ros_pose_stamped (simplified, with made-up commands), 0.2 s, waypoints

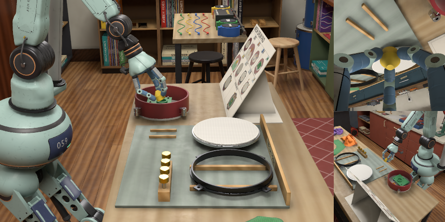R 405 61 991, 47 7 -88, 63 67 39, 26, tips 0 -19 147, 18 11 146, -19 11 146. Base. Camera 995 -1306 1538, -35 86 -38, 93 37 -3
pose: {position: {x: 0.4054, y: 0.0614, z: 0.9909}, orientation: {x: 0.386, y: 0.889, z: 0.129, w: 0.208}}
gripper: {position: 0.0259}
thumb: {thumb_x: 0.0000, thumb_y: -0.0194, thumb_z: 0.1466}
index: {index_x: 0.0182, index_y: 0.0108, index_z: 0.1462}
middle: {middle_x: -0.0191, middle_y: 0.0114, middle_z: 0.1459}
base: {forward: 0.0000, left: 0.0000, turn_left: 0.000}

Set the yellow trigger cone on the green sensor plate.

pose: {position: {x: 0.3884, y: 0.1139, z: 0.9878}, orientation: {x: 0.324, y: 0.923, z: 0.122, w: 0.168}}
gripper: {position: 0.0113}
thumb: {thumb_x: 0.0000, thumb_y: -0.0131, thumb_z: 0.1436}
index: {index_x: 0.0098, index_y: 0.0062, index_z: 0.1425}
middle: {middle_x: -0.0107, middle_y: 0.0072, middle_z: 0.1422}
